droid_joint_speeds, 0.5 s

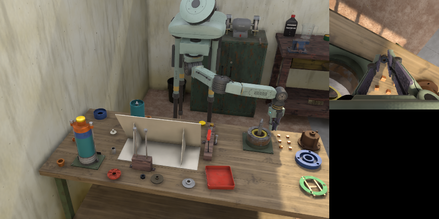R joints -29 96 -99 71 -81 83 -108, 498 565 47, 0 0 -100, -45 89 0, 17. Torso joints 618. Base. Camera 2136 208 1142, -83 -18 -53, -21 98 0

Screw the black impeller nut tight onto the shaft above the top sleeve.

[0.62, 0.25, 0.13, 0.77, 0.14, 0.01, 0.35, 0.94, 0.001, 0.000, 0.000, 0.000]
